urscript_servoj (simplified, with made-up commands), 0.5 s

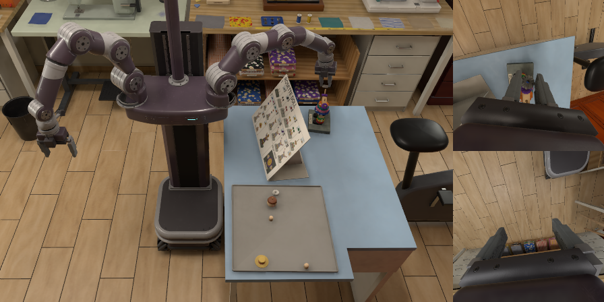R joints 43 11 31 100 0 39 -43, 321 -432 249, 0 0 -100, 0 100 0, 94. L joints 116 43 36 42 4 46 -139, -185 704 192, -6 22 -97, 35 92 18, 29. Torso joints 806. Base. Camera 1305 183 1374, -66 2 -75, 1 100 1
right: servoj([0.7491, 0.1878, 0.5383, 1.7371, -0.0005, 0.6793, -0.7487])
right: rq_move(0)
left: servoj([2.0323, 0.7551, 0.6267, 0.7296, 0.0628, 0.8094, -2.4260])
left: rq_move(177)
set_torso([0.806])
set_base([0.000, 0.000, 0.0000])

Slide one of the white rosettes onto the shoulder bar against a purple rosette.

left: servoj([2.0070, 0.7355, 0.6568, 0.7562, 0.0595, 0.7719, -2.4000])
left: rq_move(204)
set_base([0.000, 0.000, -0.0001])
